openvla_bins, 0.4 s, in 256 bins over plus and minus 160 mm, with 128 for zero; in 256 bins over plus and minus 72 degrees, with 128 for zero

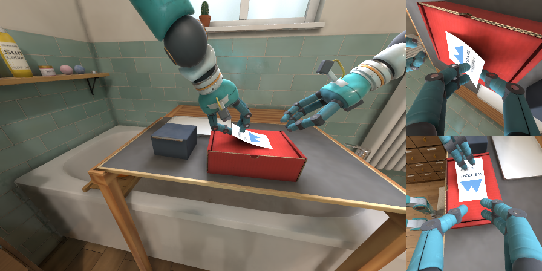R 232 -32 356, -68 56 46, 23 -43 87, 22, tips 0 -20 146, 12 19 147, -12 19 147. L 89 -22 380, 50 56 66, -86 41 31, 14, tips 0 16 146, 12 -15 147, -12 -15 146. Base. Head 4 27. Camera 280, 0 -89 -46

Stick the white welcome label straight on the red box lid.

108 131 125 130 127 124 45 128 128 128 128 128 128 128 128 128 128 129 128 128 128 128 28 128 128 127 128 128 128 128 128 128 128 128 128 128 128
